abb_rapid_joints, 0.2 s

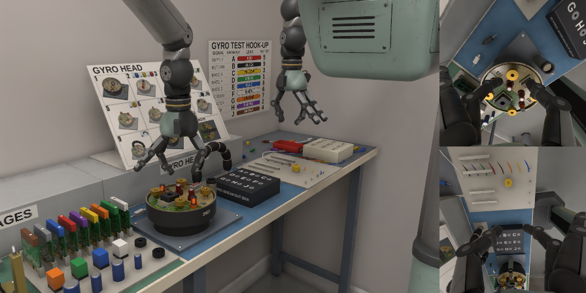R joints 113 66 -128 131 -71 -4 -27, 379 -322 202, 0 0 -100, -100 3 0, 36, tips 0 -28 144, 23 101 130, 0 26 147, -23 101 131. L joints 99 13 -126 103 -55 2 -143, 468 56 127, 0 -2 -100, -77 -64 1, 40, tips 0 33 145, 23 -102 129, 0 -25 147, -23 -103 129. Torso joints 844. Base. Camera -134 651 427, 60 -75 -28, -78 -63 0
T_ROB_R: MoveAbsJ [113.4,65.6,-128.4,130.6,-71.3,-3.7,-27.0], vmax, fine, tool0;
T_ROB_R: g_MoveTo 35.6;
T_ROB_R: Set_thumb [0.0,-27.7,144.4];
T_ROB_R: Set_index [23.0,101.3,130.4];
T_ROB_R: Set_middle [0.0,25.6,146.6];
T_ROB_R: Set_ring [-23.0,100.8,130.9];
T_ROB_L: MoveAbsJ [99.3,13.3,-125.6,102.5,-54.6,2.0,-143.2], vmax, fine, tool0;
T_ROB_L: g_MoveTo 39.9;
T_ROB_L: Set_thumb [0.0,32.7,145.5];
T_ROB_L: Set_index [23.0,-102.4,129.4];
T_ROB_L: Set_middle [0.0,-25.0,146.7];
T_ROB_L: Set_ring [-23.0,-102.9,129.0];
Set_torso [844.2];
Set_base [0.0,0.0,0.0];

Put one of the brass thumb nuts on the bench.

T_ROB_R: MoveAbsJ [113.4,65.7,-128.4,130.6,-71.3,-3.7,-27.0], vmax, fine, tool0;
T_ROB_R: g_MoveTo 35.7;
T_ROB_R: Set_thumb [0.0,-27.6,144.4];
T_ROB_R: Set_index [23.0,103.1,128.7];
T_ROB_R: Set_middle [0.0,25.9,146.7];
T_ROB_R: Set_ring [-23.0,103.2,128.5];
T_ROB_L: g_MoveTo 19.4;
T_ROB_L: Set_thumb [0.0,26.0,143.9];
T_ROB_L: Set_index [23.0,-101.9,129.8];
T_ROB_L: Set_middle [0.0,-15.9,143.7];
T_ROB_L: Set_ring [-23.0,-101.9,129.5];
Set_base [-0.2,0.1,0.0];
